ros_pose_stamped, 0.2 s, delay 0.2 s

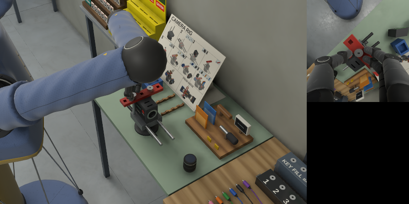R 554 2 212, 0 0 -100, 41 91 0, 31, tips 0 -28 176, 15 26 178, -15 25 178. Base. Camera 406 -1204 1342, 14 70 -70, 98 -20 -1
pose: {position: {x: 0.5538, y: 0.0018, z: 0.2116}, orientation: {x: 0.211, y: 0.977, z: -0.001, w: 0.001}}
gripper: {position: 0.0311}
thumb: {thumb_x: 0.0000, thumb_y: -0.0278, thumb_z: 0.1762}
index: {index_x: 0.0152, index_y: 0.0261, index_z: 0.1780}
middle: {middle_x: -0.0152, middle_y: 0.0255, middle_z: 0.1775}
base: {forward: 0.0000, left: 0.0000, turn_left: 0.000}

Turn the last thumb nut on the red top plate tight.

pose: {position: {x: 0.5560, y: 0.0016, z: 0.2115}, orientation: {x: -0.190, y: 0.982, z: 0.000, w: 0.000}}
gripper: {position: 0.0316}
index: {index_x: 0.0152, index_y: 0.0264, index_z: 0.1779}
middle: {middle_x: -0.0152, middle_y: 0.0257, middle_z: 0.1774}
